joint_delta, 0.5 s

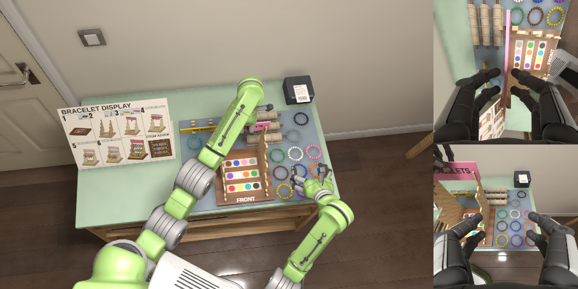R joints 17 -17 83 76 74 -122 105, 580 -217 303, 69 33 -64, 44 -90 1, 78, tips 19 -47 147, 18 47 147, -18 47 146, -18 -47 147. L joints -15 68 33 14 56 -147 99, 684 46 301, 7 4 -100, -90 -43 -8, 17, tips 18 16 146, 18 -17 147, -18 -17 147, -18 17 146. Torso joints 661. Base. Camera 67 -51 1474, 40 13 -91, 32 -95 1

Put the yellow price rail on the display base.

R499501500499499500500501t500500500i500500500m500501500r500500500 L525555460515481512447501t500501500i500500500m500500500r500500501 B500500500
